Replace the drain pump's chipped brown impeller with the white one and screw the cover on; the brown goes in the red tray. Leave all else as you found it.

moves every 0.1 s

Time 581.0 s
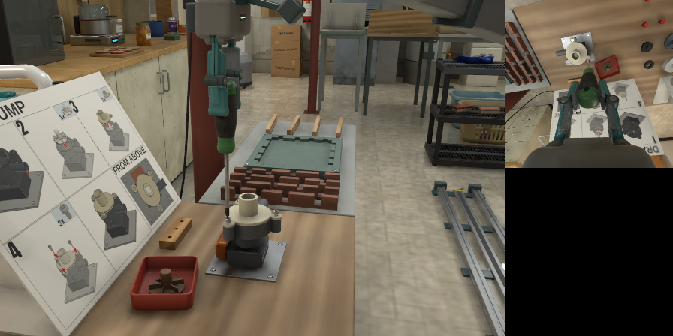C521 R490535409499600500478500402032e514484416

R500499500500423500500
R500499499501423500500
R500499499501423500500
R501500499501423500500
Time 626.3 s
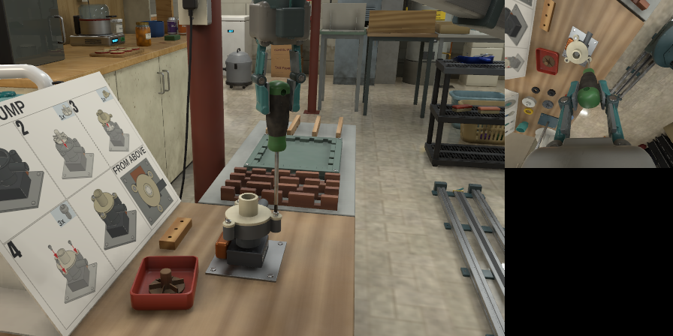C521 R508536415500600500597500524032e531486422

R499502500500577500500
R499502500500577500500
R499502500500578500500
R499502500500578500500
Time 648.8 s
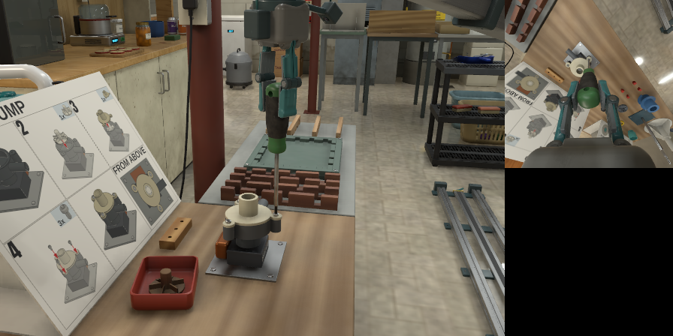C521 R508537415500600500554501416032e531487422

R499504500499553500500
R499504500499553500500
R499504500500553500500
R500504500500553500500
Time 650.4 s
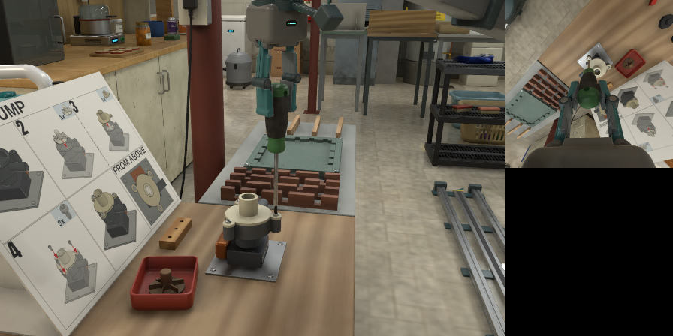C521 R508537416500600500426501433032e531487422

R500492500
R502486501501497502500
R503482504503492505500
R507481507505485509500
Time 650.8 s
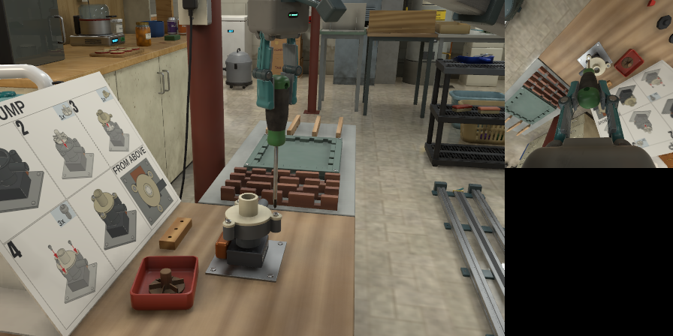C521 R508533416498600501428500430032e532484422

R509482511508479512500
R513488513512472515500
R515494515516466518500
R516501515519463518500
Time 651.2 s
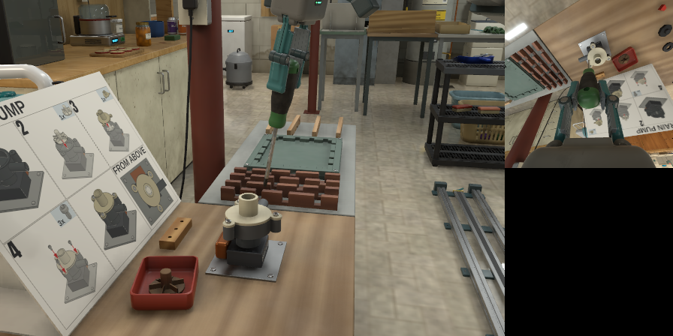C521 R512529420480598510452499412032e545481422

R516507514521462517500
R515513513523463515500
R515517512526464514500
R515521511528465513500
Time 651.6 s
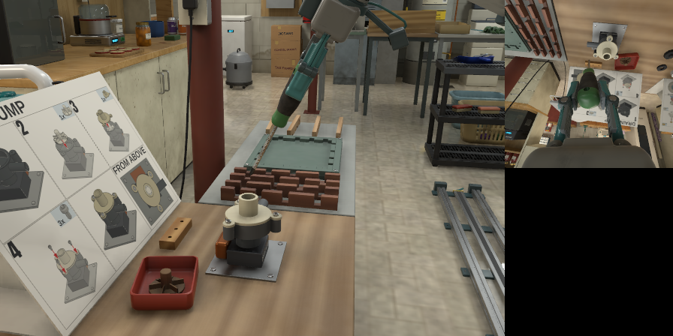C521 R517532425456587519492518402032e564490422

R514524510530466511500
R512528509532467509500
R512529508534469507500
R511532507535470506500
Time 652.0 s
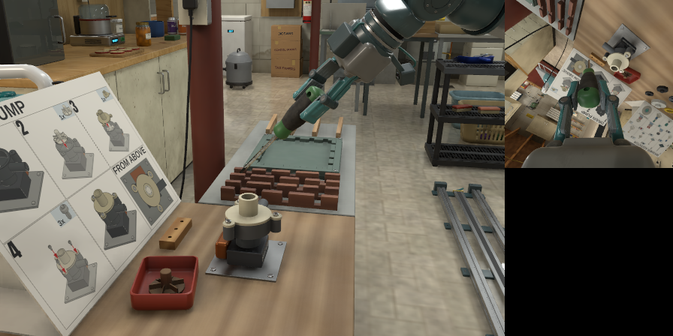C521 R521541428436572527524552418032e580506422

R510533506536472504500
R509534506538473502500
R508535505539475501500
R507535505540476500500
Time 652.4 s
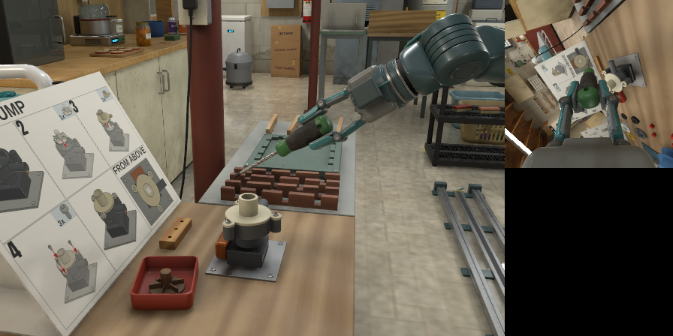C521 R524552431423556532541581459032e590524422

R506535505540478499500
R505535504541479497500
R504535504542481496500
R504535504543483495500
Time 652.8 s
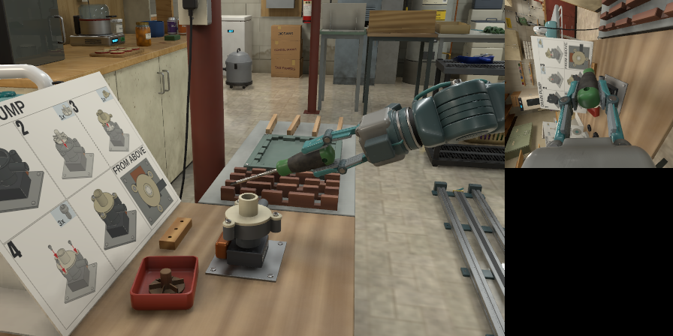C521 R526564432415540535546588512032e596541423

R504535504544484495500
R503535503544486495500
R502535503544487494500
R501535503544489493500
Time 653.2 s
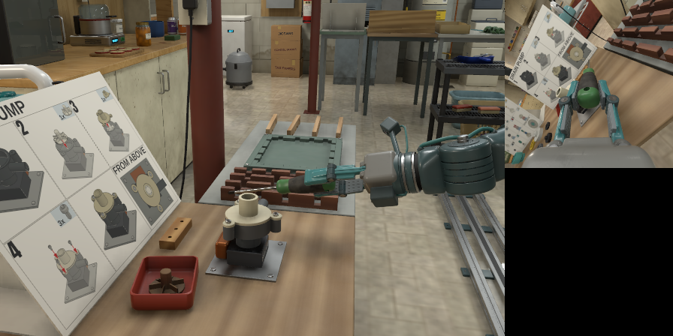C521 R527576433410525537544566561032e600558423

R501536504544491493500
R501535503543493493500
R501535503540494494500
R500531502534495495500
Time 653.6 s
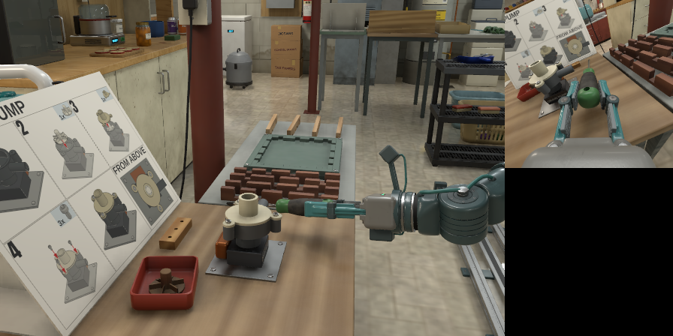C521 R527588435408512538540524589032e601574423

R500528502526496496500
R500521501516498498500
R500516501509499499500
R500510501
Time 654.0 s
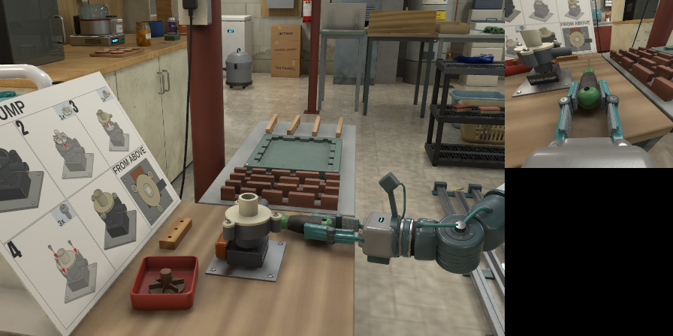C521 R527596435407506537537501593032e601584424

R500506500
R500502500
R500501500500500500516
hold
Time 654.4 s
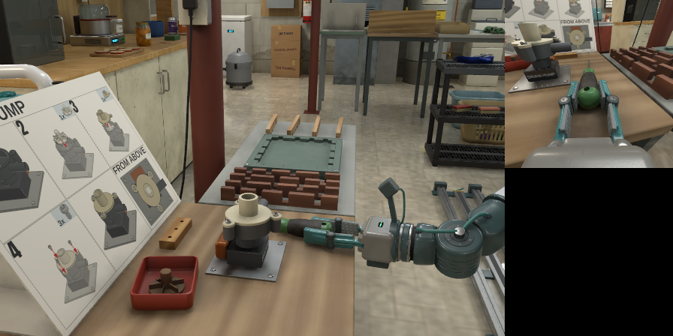C521 R527598435407505537537500593032e601585424

hold
hold
hold
hold
R501496499
